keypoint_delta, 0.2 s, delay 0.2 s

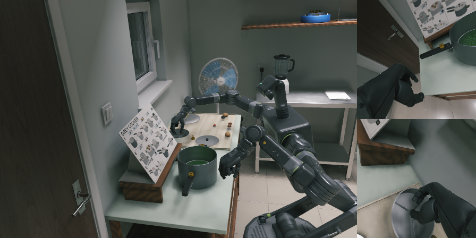R -60 826 1785, 0 100 0, -95 0 -31, 21, tips 15 29 124, 23 65 125, 6 65 125, -10 40 66, -21 39 60. L 168 708 1049, 0 100 0, 99 0 11, 19, tips 15 -23 125, 15 -70 125, 6 -43 75, -10 -40 66, -22 -39 60. Base. Camera 911, -3 38 92, 100 7 0

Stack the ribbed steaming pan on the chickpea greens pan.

R501506502504500502495500499t500500500i500500500m500500500r500500500l500500500 L500500500504500500495500499t500500500i500500501m500500500r500500501l500499500 B500500500
